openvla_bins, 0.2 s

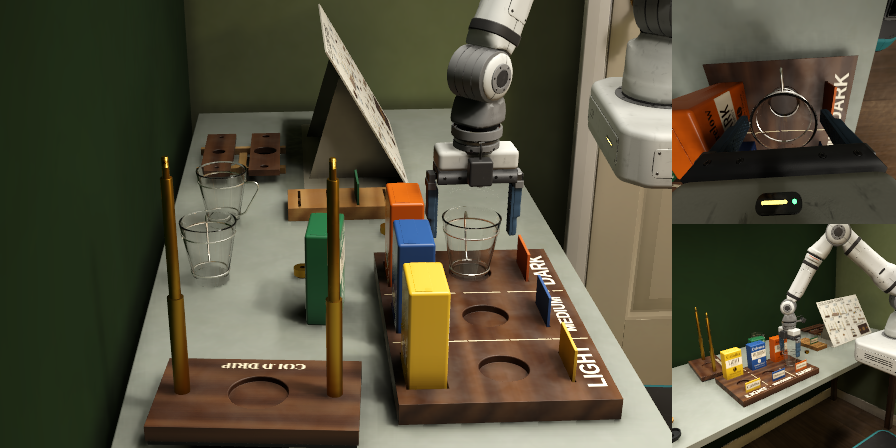R 194 3 1476, 0 92 39, 100 -3 6, 103. Base. Camera 685, -1 -92 -39

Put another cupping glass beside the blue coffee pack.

128 112 121 128 130 128 238 128 128 128
